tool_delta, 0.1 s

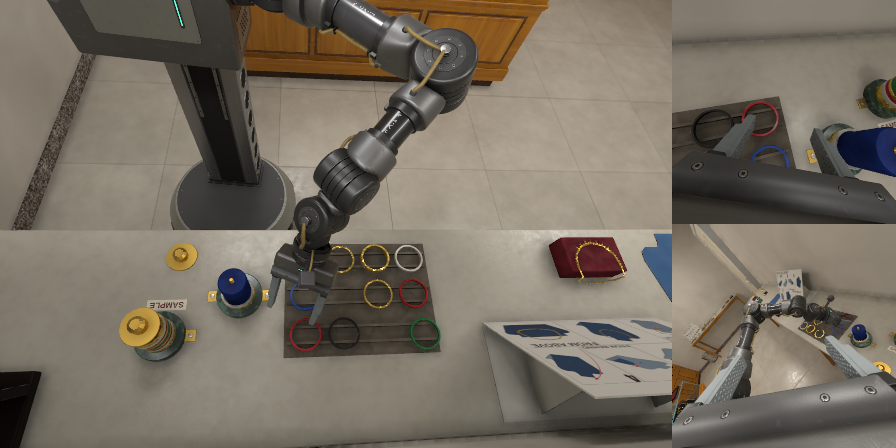R -288 251 477, 87 42 -27, -44 40 -81, 110. L -21 690 160, -22 79 -58, -93 0 36, 77. Base. Camera 765, 8 89 45, 100 -9 0

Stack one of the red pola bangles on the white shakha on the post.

R500499501 L508470519493501508500 B500500500
